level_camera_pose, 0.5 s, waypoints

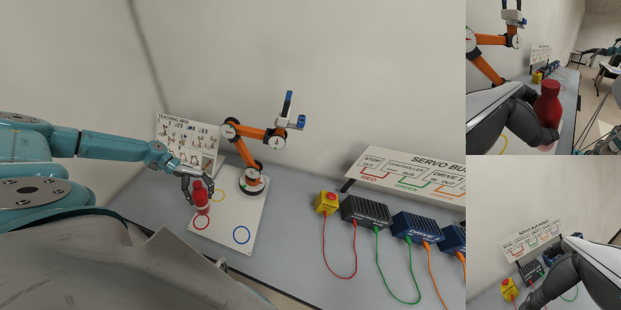R 442 411 -2, -20 49 85, 97 -4 26, 96, tips 15 -12 123, 21 106 124, 4 106 125. L -112 488 283, 29 66 -69, -91 -2 -40, 46, tips 15 -16 124, 21 -76 125, 4 -77 125. Base. Head 32 44. Camera 733, 0 70 71, 100 0 0
R610603249480549585597496526096t500500500i500500500m500500500 L472622321529566431409498460046t500500500i500500500m500500500 B500500500 E500500

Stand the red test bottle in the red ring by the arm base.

L480623317532568434410498456031t504462488i499526493m500514496
